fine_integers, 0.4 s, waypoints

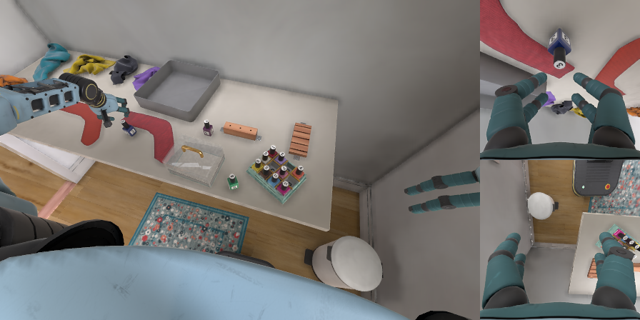R 316 -367 292, 0 0 -100, 0 100 0, 112, tips 19 -66 131, 19 66 131, -19 66 131, -19 -66 131. L 544 606 114, 41 27 -87, -54 84 1, 37, tips 19 27 131, 19 -26 131, -19 -27 131, -19 27 131. Base. Camera 120 -10 638, 51 14 -85, 23 -97 -2
31580,-36662,29183,14,-31372,-38,11170,1858,-6594,13112,1857,6577,13119,-1857,6576,13119,-1857,-6580,13117,54379,60592,11369,-7445,25299,2071,3717,1864,2688,13121,1857,-2649,13069,-1857,-2701,13093,-1857,2700,13069,0,0,0

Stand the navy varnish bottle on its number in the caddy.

31534,-36652,29183,15,-31370,-39,11170,1858,-6583,13117,1857,6567,13123,-1857,6567,13123,-1857,-6567,13123,54431,60688,10676,-7326,25250,2018,3735,1864,2766,13118,1857,-2656,13063,-1857,-2669,13094,-1857,2704,13064,13,5,-4
